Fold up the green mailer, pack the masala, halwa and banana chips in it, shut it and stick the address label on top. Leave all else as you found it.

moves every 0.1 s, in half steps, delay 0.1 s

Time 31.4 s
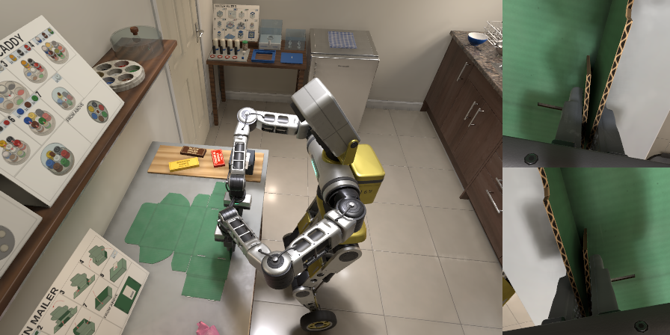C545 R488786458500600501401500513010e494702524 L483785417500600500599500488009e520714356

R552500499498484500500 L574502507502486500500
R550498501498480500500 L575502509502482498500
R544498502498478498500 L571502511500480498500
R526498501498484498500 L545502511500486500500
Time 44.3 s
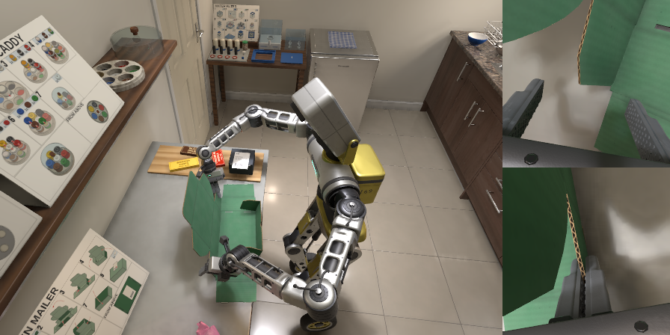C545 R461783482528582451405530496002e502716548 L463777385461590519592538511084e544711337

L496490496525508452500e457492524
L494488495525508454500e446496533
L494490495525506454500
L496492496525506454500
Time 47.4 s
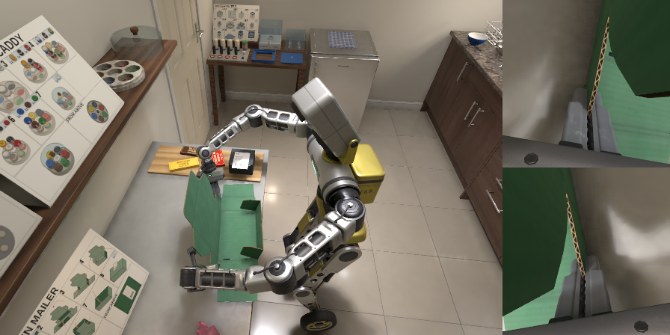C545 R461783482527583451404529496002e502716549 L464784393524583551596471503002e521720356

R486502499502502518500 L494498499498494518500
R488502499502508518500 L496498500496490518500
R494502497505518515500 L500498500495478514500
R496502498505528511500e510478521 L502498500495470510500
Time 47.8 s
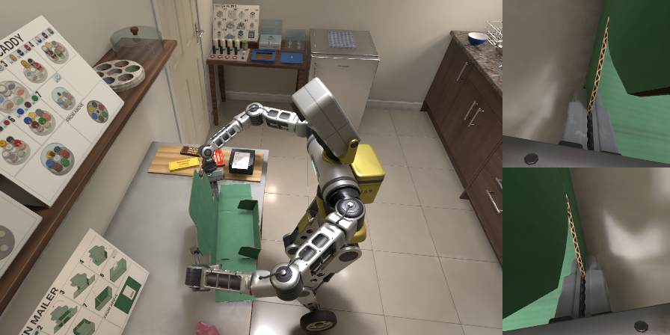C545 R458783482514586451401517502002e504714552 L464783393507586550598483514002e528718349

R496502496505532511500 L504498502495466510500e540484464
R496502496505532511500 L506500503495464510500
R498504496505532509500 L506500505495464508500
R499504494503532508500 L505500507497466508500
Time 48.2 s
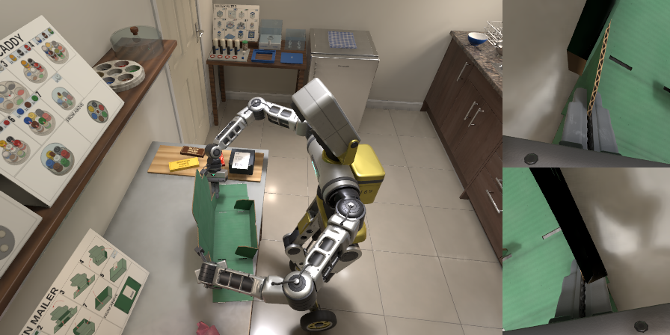C545 R458783481499588452403511522002e506709556 L465783393491588547593490537002e536715342

R499504494503532508500 L503500506497466508500
R497506494503534510500 L503502508497464508500
R497506492503534510500 L503502510499464508500
R497506492501532508500 L503502510499464506500e511488493
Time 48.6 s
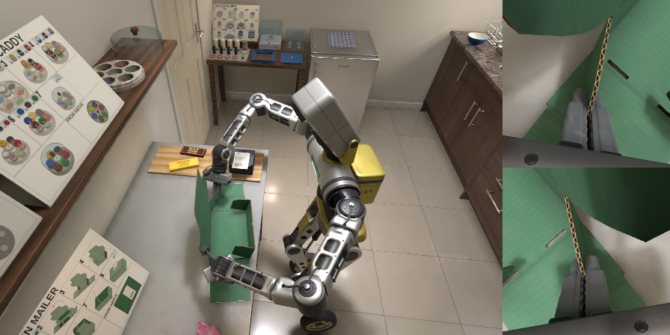C545 R458783479482588455411504545002e507705557 L466783395473588540580497560002e541713339

R495506489502532504500 L499502510500464502500e498482500
R493504489502532502500 L499502510500464500500e496490504
R493504489502532502500 L499500512500464498500
R491504487502532502500 L497500514500464498500
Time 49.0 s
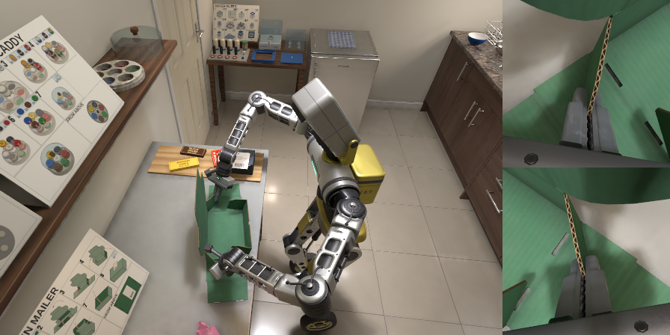C545 R457783477470587462424502565002e505702554 L466783397461587530561500579002e541711339

R491504487502532500500 L497502514500464498500
R489504487502530500500 L497502514500464496500
R489504487502530502500 L494502516500466496500
R489506487502532502500 L494502516500466498500
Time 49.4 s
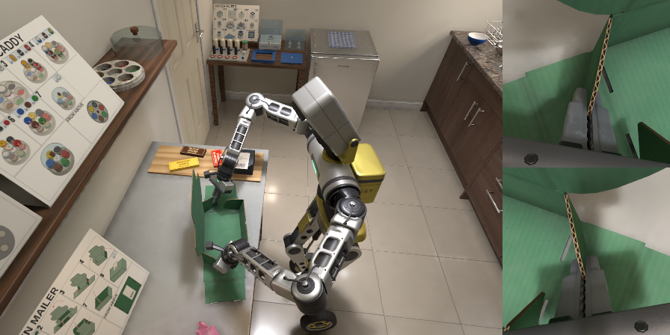C545 R455783474462588470441502581002e502703549 L465783400454587518537500593002e537712341

R487506485502532502500e483504466 L492500517502464498500e472500519
R485506484502532502500 L490500517502464496500
R485506486502532502500 L488500517502464496500
R485506486502532502500 L490500517502464496500
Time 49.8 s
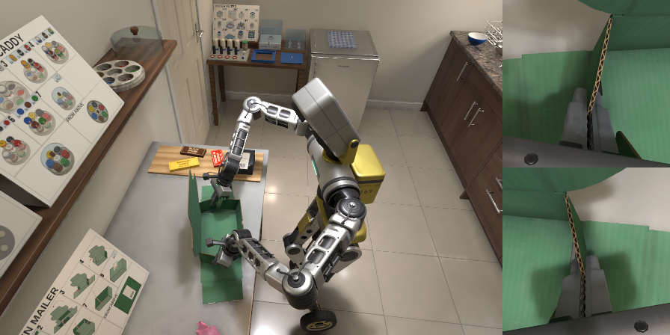C545 R453783471456588480462502593002e499704542 L463783404450587504510501599002e530713347

R483506484504532502500 L488500517502466496500
R483506486504528502522 L488500515502468496500
R489506493502518502500 L493498511504480496500
hold
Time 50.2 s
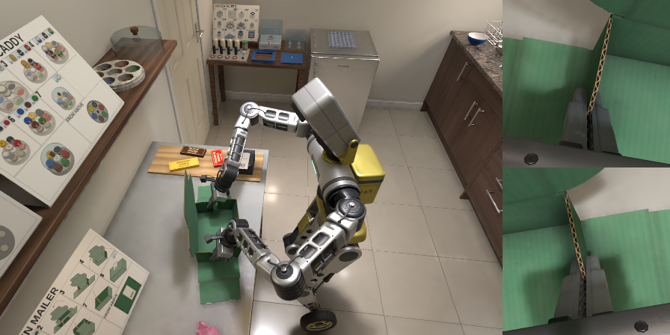C545 R450783468453588491483501599024e496706535 L460783407452587493485500599002e524715352

hold
R504502498
R516514502502500498500 L500502500
R526524505
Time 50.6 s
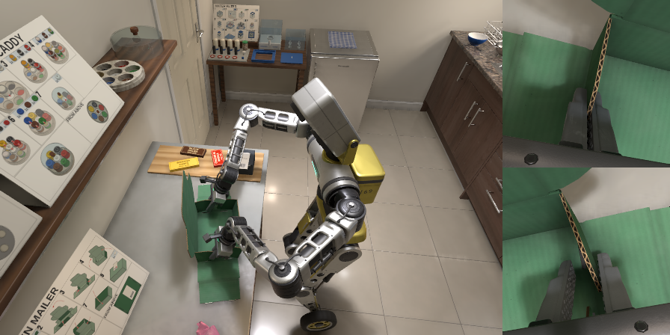C545 R452784468453588492484500599024e496707535 L460783407453588493485500599002e524715353

R510522501500500498500
R490516499e497504490
R482514496
R480516496
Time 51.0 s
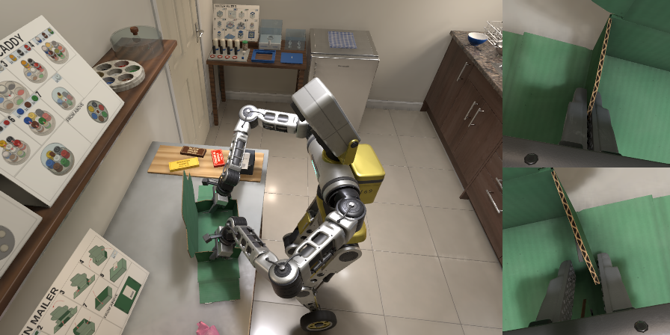C545 R452788468454588493485500599024e496708534 L461783407453588493485500599002e524715353

R478516498
R480516498
R486512499
hold
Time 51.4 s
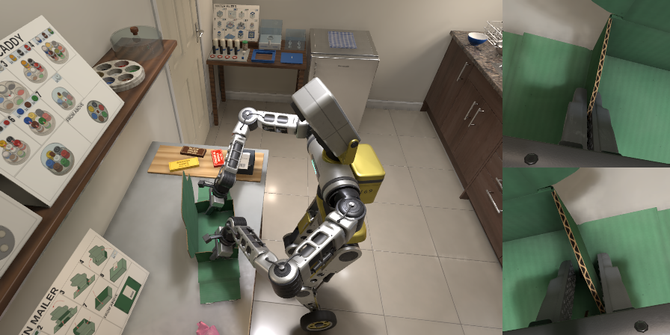C545 R448790467454589492484500599024e495710532 L461783407454588492485501599002e524715353

hold
R496508500500500500476
hold
hold
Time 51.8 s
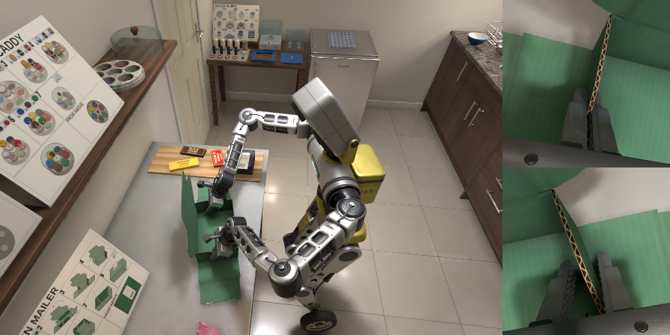C545 R447790467454588492484501599007e495710532 L461783407453588492485501599002e524715353

hold
hold
hold
R500508504
L498498502502500504500
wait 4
L500510500502500500524
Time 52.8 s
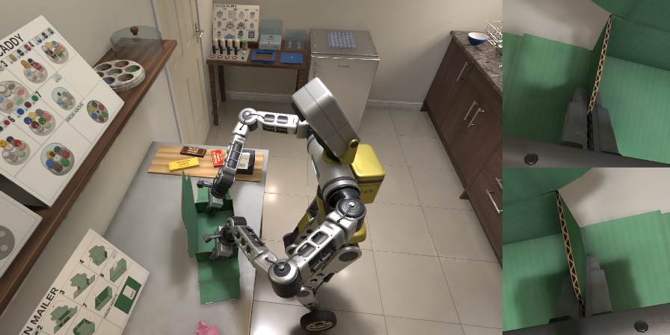C545 R447790467454588491484501599002e495710532 L460783407453588492485501599002e524715353

L502518504502500498538
L500516522500500496500
L492504541501500494500
L483500551e468496539
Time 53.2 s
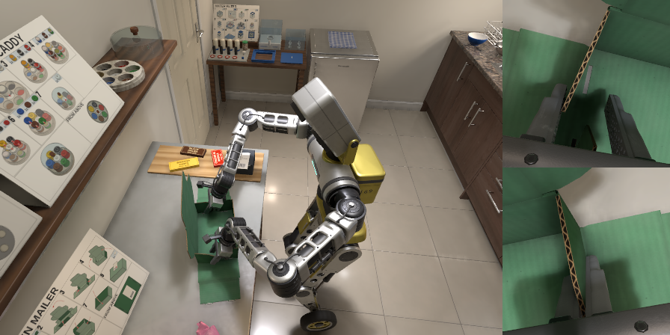C545 R447790467454588492484501599002e495710532 L460786412456589493485500599040e521716357

L477500550
L468500541
L463500530
L464500521
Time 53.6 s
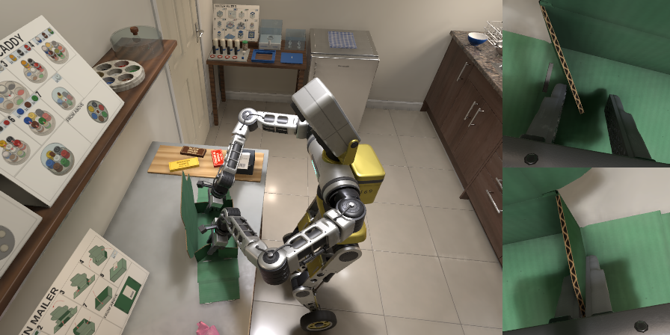C545 R447790467454588492484501599002e495710532 L455786420456590493485501599040e514717366

L467500511
L472500503
L480500500
L490500501
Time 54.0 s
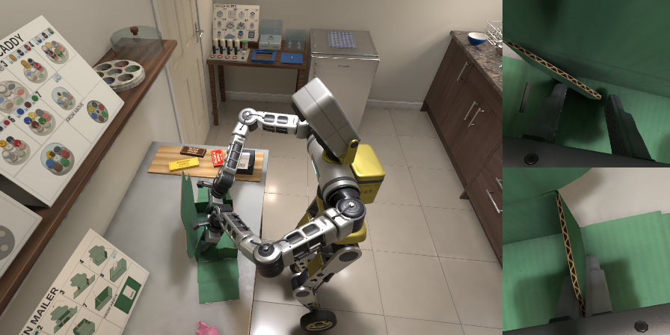C545 R447790467454588492484500599002e495710532 L448785422456590493485500599040e512717369

L500498500
L520484498
L539468494
L543458490
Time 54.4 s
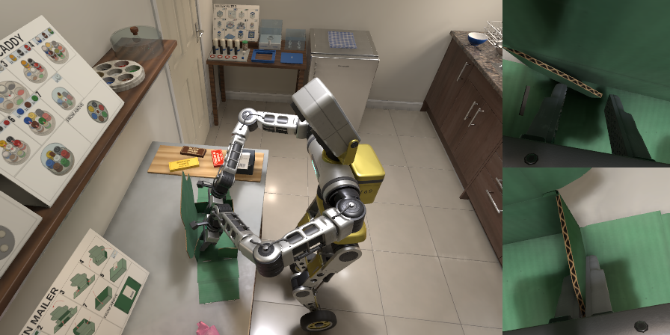C545 R447790467454588492484500599002e495710532 L451783422456590493485500599040e514715366

L539452490e515468471
L537448490e515462473
L535452489500500498500e517472474
L523472492
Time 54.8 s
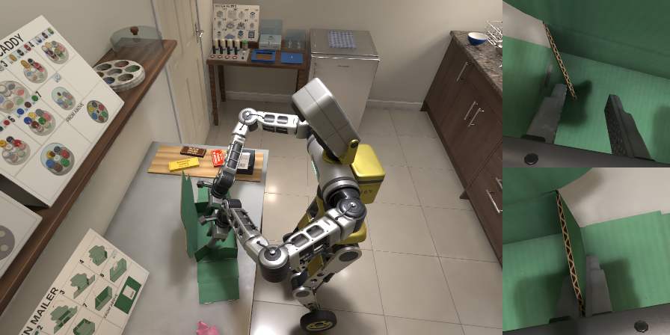C545 R447790467454588492484500599002e495710532 L460771419456590493485500599040e517709360

hold
L500500500
hold
L500500500500500500460
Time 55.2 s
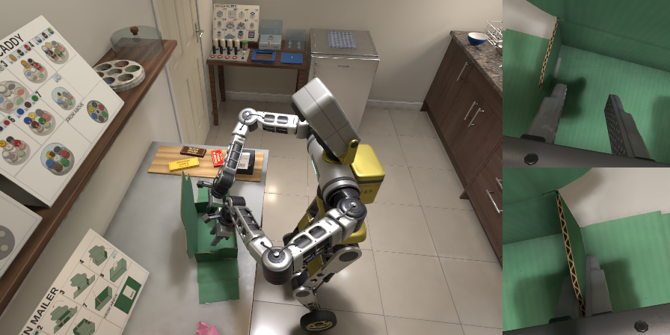C545 R447790467454588492484500599002e495710532 L461770419456590493485500599040e518708359

L514486481509502495500
L533464453521504490500
L539466430529506487500
L534488417532506485500
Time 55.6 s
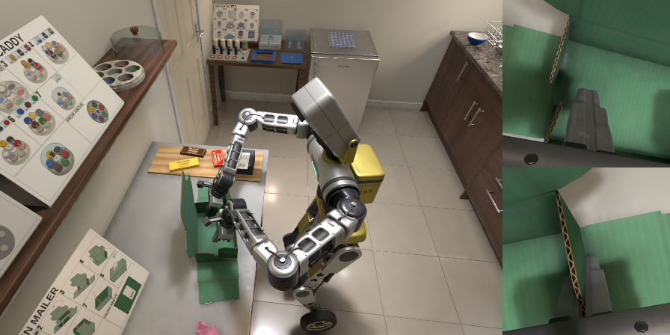C545 R447790467454588492484500599002e495710532 L466765412461592503487491599000e529707347

L531504411532506485500
L529508408529506487500
R500508502496500500500 L529512408529506487500e583504458
R500508502492500499500 L529514410529506487500
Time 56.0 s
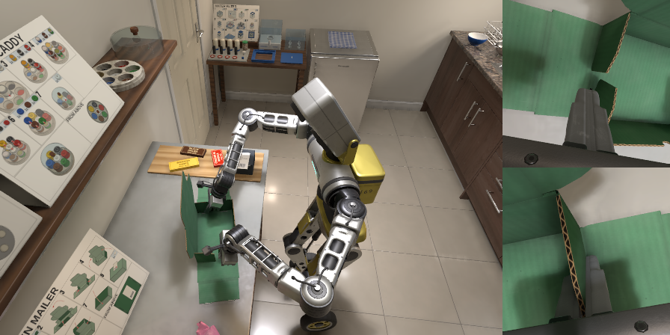C545 R447790467454588491484501599002e495710532 L474766390473592530489466594000e549710335

R500508502488500499500 L527520412529506487500
R500508502486500499500 L529530414528508485500
R500508502488500499500 L530536419528508485500
R500508502488500499500 L530542423529506487500
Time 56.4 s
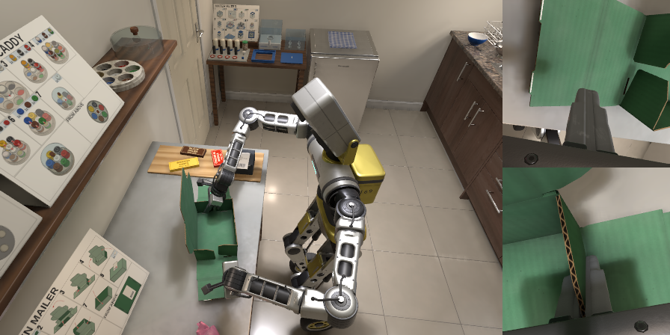C545 R447790467455588485484509598002e497711536 L480770373483586548489450586000e559713331

R500508502490500499500 L523558448525506490500
L512576485519504496500
L499564526510502497500
L490532559504500498500
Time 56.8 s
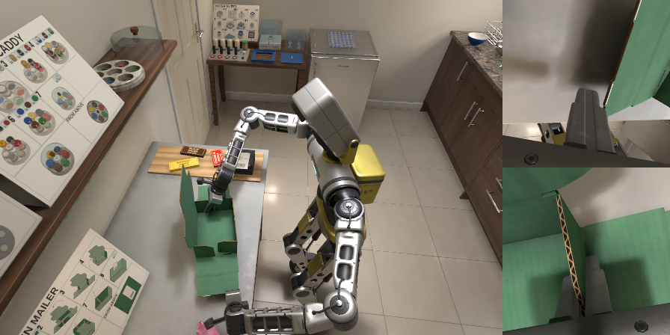C545 R447790467456588481484513598002e497712538 L483785367490577563488436576000e557718332

R500508500502500500500 L488506561
R500508500508500501500 L490494539e488492503
R500508500510500501500 L488482523
R500508500512500501500 L486470521500500500518
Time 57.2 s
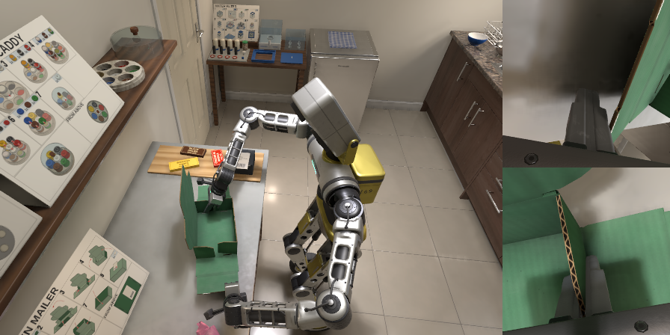C545 R447790467455588484484509598002e496711536 L482785376490577563488436576000e554718333

R500508500512500503500 L482464520
R500508500512500503500 L476462520500500500528
R500508500510500501500 L472462519
L472468519500500500514
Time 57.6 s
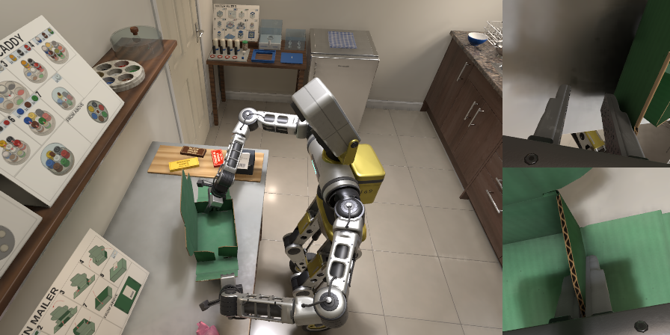C545 R447790467454588491484502599002e495710532 L477777380490577563488436576040e551716334

L471474525
L473478529500500500508
L472484537504500504500
L470488543509500511500
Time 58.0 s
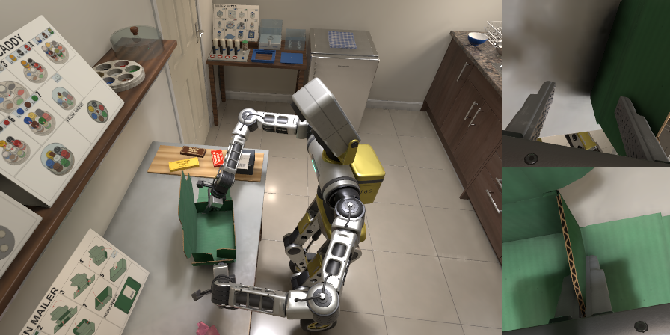C545 R447790467454589492484500599002e495710532 L471771386489577563489436576062e546716336

L471492547510500517500
L473494552508500519500
L477496552504500519500
L477498552498500518496e487498507
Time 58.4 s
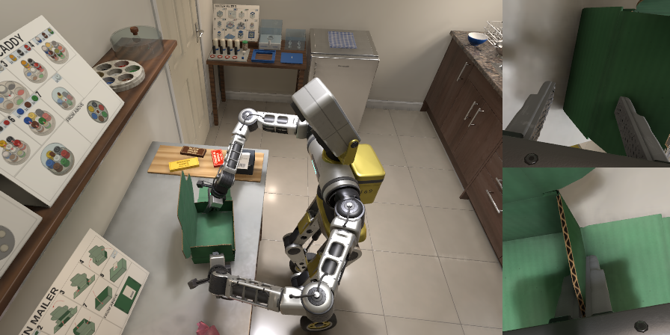C545 R447790467454589493484500599002e495710532 L466769397481570568497430571062e544718338

L477502548492498517500e483494508
L480504544488498517497e483490508
L482506538480496516500e477484512
L483510534473492513500
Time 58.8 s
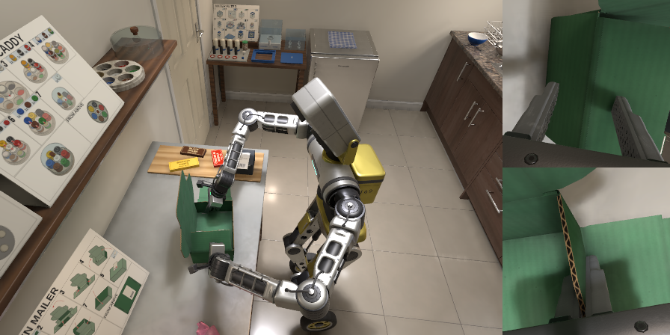C545 R447790467454589493485500599002e495710532 L461770407470573561506438578055e540716340

L485514525473490509500
L491514511477492508500
L494514501479492506500
L496514502482492502494
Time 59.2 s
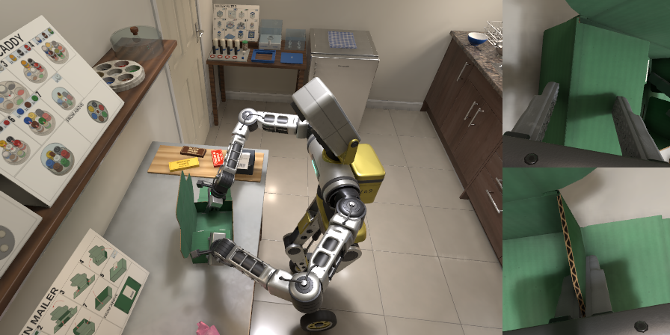C545 R447790467454588493485500599002e495710532 L459772411461580545505453588056e535712342

L498520502476492500500
L500526500470490499494
L500530498466486497500
L504538498466484495494
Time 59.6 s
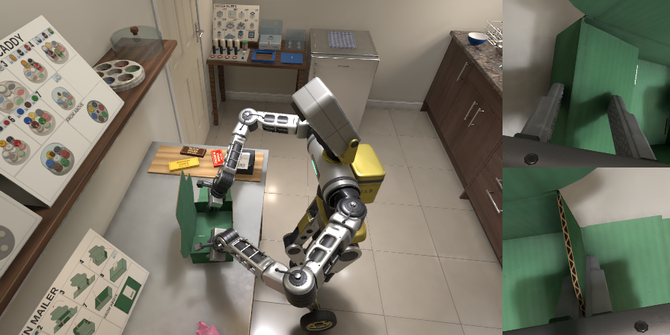C545 R447790467454589493485500599002e495710532 L459775410458586528499469595045e530709347

L505544494467486493500
L504542496471488493495
L503538492477488494500e469500533
L505540490480492494500
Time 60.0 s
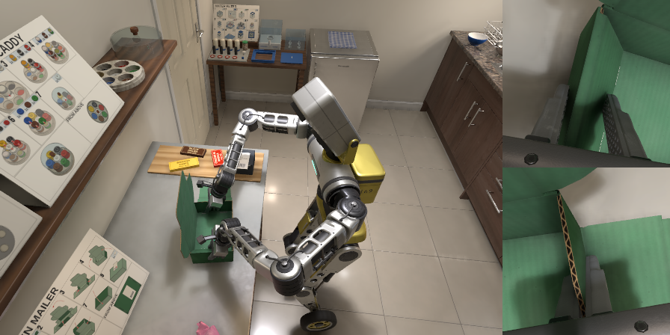C545 R447790467454588493485500599002e495710532 L459782409459591502488492599035e522709354

L503534490488494497500
L503526492
L501516494498500500500
hold
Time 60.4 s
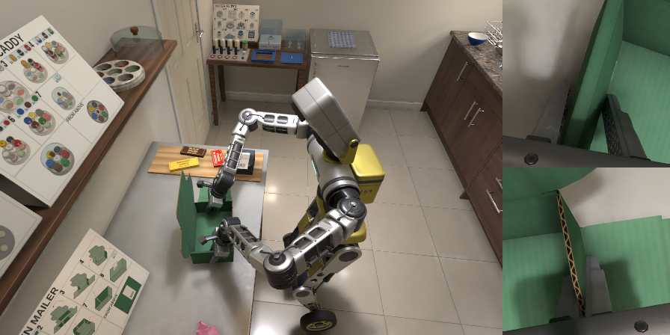C545 R447790467454588492484500599002e495710532 L460788408461592494484499599035e520710357

hold
L500504496500500498465
hold
hold
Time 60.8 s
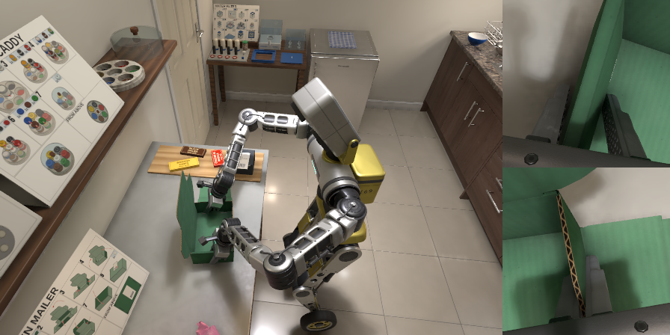C545 R447790467454588492484500599002e495710532 L460788408461592496485498599025e521711356

hold
hold
hold
hold
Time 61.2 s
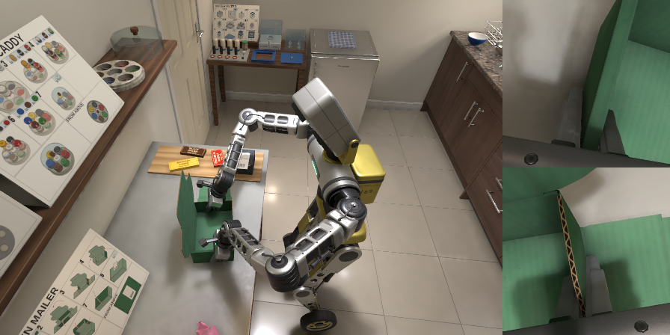C545 R447790468454588493485500599002e495710532 L460788407460592496487499599010e521710355

hold
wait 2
L495512506496494498508
L496522504
L496530504
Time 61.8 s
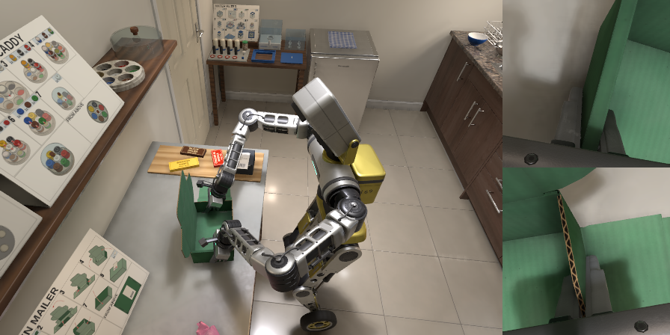C545 R447790468454588493485500599002e495710532 L460788407461592495486499599011e521711356

L498534502498496500508
L498540502
L498546500496498500500
L498546500
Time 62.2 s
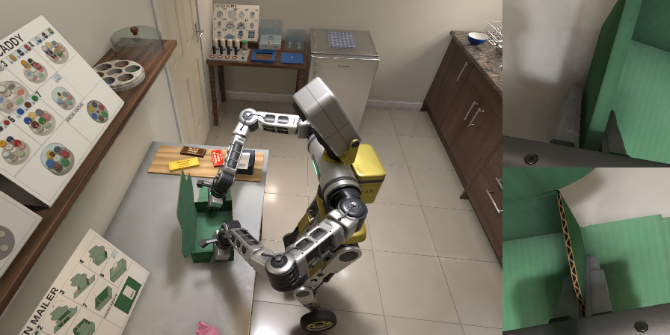C545 R447790468454588493485500599002e495711532 L460789407462592496485499599011e521712356

hold
hold
L496544500
R505504494500498500524e500492500 L496540500496498504490
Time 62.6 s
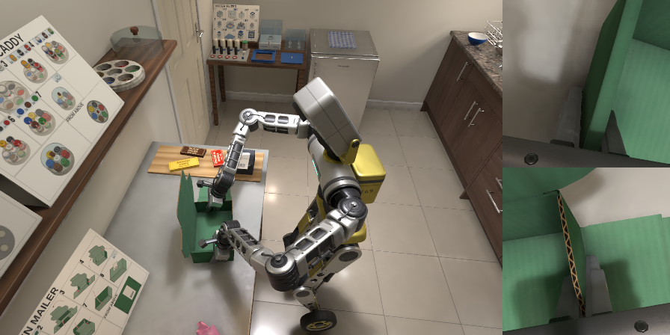C545 R447790468454588493485500599002e495711532 L460789407462593496485499599011e521712356

R514488497e499482508 L496522500
R521472492500496500536e501478508 L496506500e495510506
R508474477500498496500e497484488 L496502500e495498506
R500488456501500494500e492492461 Le495492506
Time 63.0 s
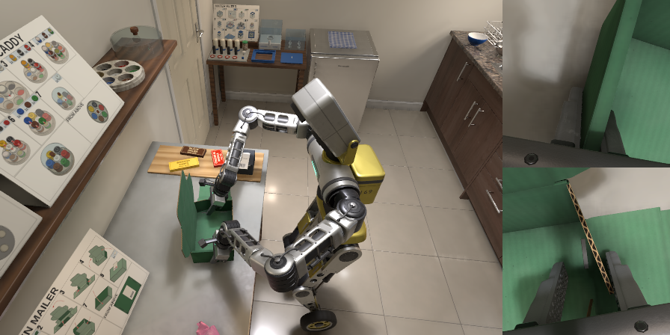C545 R450785464456589493484500599040e495707532 L460789407462592495485500599010e521711356

R495498445500500496500
R489500445
R481500452
R474502461
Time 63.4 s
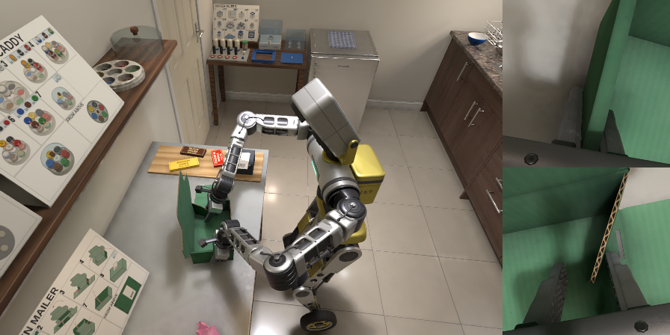C545 R447785453457590493484500599040e493708521 L460789407462592494485500599009e520711356

R471502471
R472500479
R475500489
R482502494
